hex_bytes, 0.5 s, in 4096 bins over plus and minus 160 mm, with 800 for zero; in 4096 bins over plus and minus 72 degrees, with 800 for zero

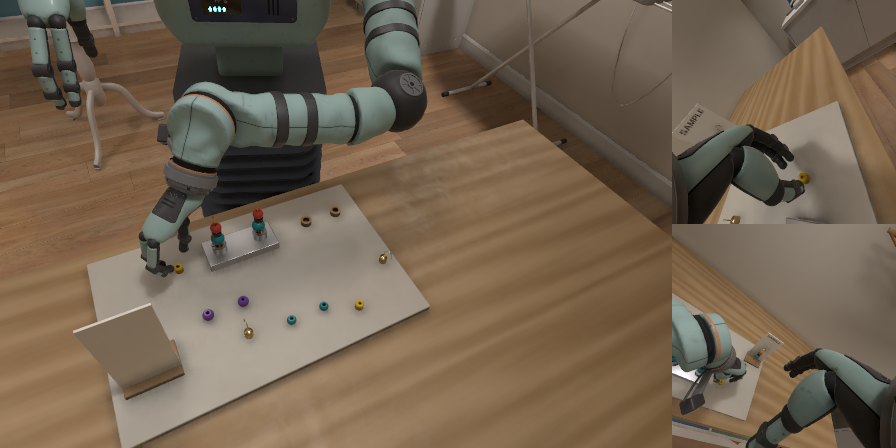R -261 267 428, 0 100 0, 13 0 -99, 81, tips 13 -10 103, 18 89 104, 3 90 105. L -191 502 354, 0 100 0, 46 0 89, 24, tips 13 -21 104, 20 -58 105, 6 -58 106. Camera 1401, 6 76 65, 100 -8 0

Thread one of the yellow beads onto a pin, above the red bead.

8008008008008008000008008008008008008008008008007F77FD91D800800800D868017D2806800828803800849805
